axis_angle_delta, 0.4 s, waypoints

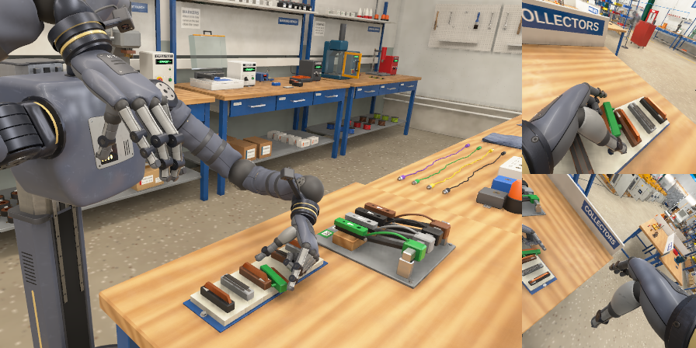R 437 -303 1224, 0 0 -100, 100 0 0, 96, tips 15 -12 123, 21 106 124, 4 106 125, -13 107 122, -28 104 102. L 542 -17 923, -44 -63 -64, -82 57 1, 72, tips 15 12 123, 15 -105 124, 6 -44 74, -10 -40 66, -22 -39 59. Base. Camera 765 -707 1392, -34 88 -34, 92 38 6

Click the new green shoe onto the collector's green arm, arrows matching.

right position: 0.0 0.0 0.0
left position: 0.0 0.0 -1.4; rotation: 0.31 -0.72 0.62 0.1; gripper: 7.2; thumb: 0.0 0.0 0.1; index: 0.0 0.0 0.0; middle: 0.0 0.0 0.0; ring: 0.0 0.0 0.0; little: 0.0 0.0 0.0
base: 0.0 0.0 0.0
